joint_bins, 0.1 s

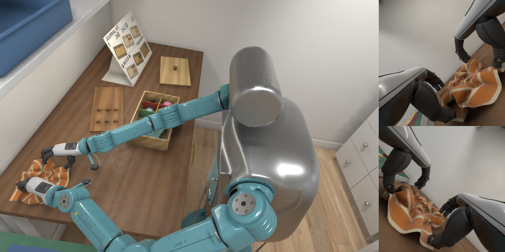R joints 68 -2 -61 48 -6 -35 59, 745 20 34, 49 11 -87, 84 19 50, 60, tips 15 10 124, 21 84 125, 4 84 125. L joints 62 22 -56 67 9 -31 47, 748 149 33, 49 -10 -87, -85 16 -50, 59, tips 15 -10 124, 21 -85 126, 4 -84 125. Torso joints 238. Base. Camera 275 517 853, -1 -72 -70, -98 -12 14

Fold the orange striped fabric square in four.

128 128 128 128 128 128 128 163 128 128 128 128 128 128 128 128 128 128 128 128 128 128 128 128 160 128 128 128 128 128 128 128 128 128 128 128 128 128
